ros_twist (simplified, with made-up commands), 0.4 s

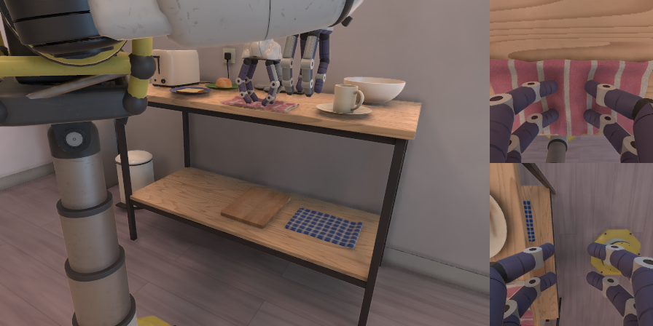R 630 -55 1020, 0 0 -100, -85 -53 0, 56, tips 30 -41 235, 29 41 234, -29 41 235, -29 -41 234. L 683 285 925, 0 0 -100, 52 -86 0, 45, tips 29 35 235, 29 -36 234, -29 -36 234, -29 36 234. Camera 6 -818 1140, 45 82 -36, 88 -48 3

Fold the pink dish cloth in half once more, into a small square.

right_twist: {linear: {x: 0.000, y: 0.000, z: 0.000}, angular: {x: 0.00, y: 0.00, z: 0.00}}
right_gripper: {position: 0.056}
right_thumb: {thumb_x: 0.000, thumb_y: 0.000, thumb_z: 0.000}
right_index: {index_x: 0.000, index_y: 0.000, index_z: 0.000}
right_middle: {middle_x: 0.000, middle_y: 0.000, middle_z: 0.000}
right_ring: {ring_x: 0.000, ring_y: 0.000, ring_z: 0.000}
left_twist: {linear: {x: 0.000, y: 0.001, z: -0.002}, angular: {x: 0.00, y: 0.00, z: 0.00}}
left_gripper: {position: 0.031}
left_thumb: {thumb_x: 0.000, thumb_y: -0.016, thumb_z: 0.000}
left_index: {index_x: 0.000, index_y: 0.014, index_z: -0.001}
left_middle: {middle_x: 0.000, middle_y: 0.013, middle_z: 0.000}
left_ring: {ring_x: 0.000, ring_y: -0.011, ring_z: 0.000}
